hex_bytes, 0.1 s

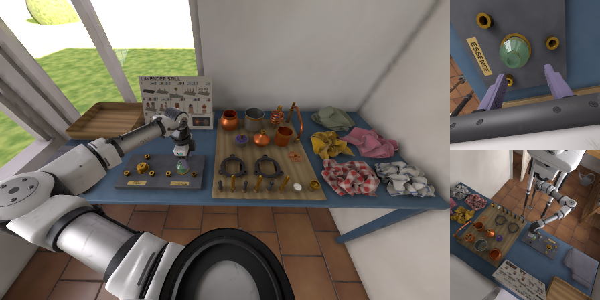R -166 530 427, 0 100 0, 2 0 100, 62. Base. Camera 612, 0 74 68, 100 0 0

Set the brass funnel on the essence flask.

6DA8437D8800800800768800800800
